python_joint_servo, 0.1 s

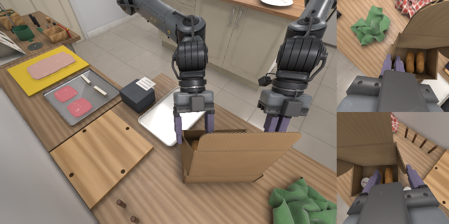R joints -21 1 -37 107 43 -42 -16, 381 -72 1056, 65 2 -76, 6 -100 3, 73. L joints -10 27 -37 113 6 -64 29, 394 139 1056, 49 -7 -87, -17 -99 -2, 13. Torso joints 741. Base. Camera 593 -151 1446, -61 3 -79, 6 100 -1
right.servo_j([-0.361, 0.022, -0.647, 1.873, 0.756, -0.742, -0.274])
right.gripper.move(0.073)
left.servo_j([-0.168, 0.465, -0.639, 1.974, 0.108, -1.123, 0.511])
left.gripper.move(0.013)
torso.move(0.741)
base.move(0.000, 0.000, 0.000)

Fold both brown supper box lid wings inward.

right.servo_j([-0.355, -0.051, -0.673, 1.828, 0.850, -0.697, -0.276])
right.gripper.move(0.072)
left.servo_j([-0.125, 0.468, -0.742, 1.963, 0.274, -1.173, 0.528])
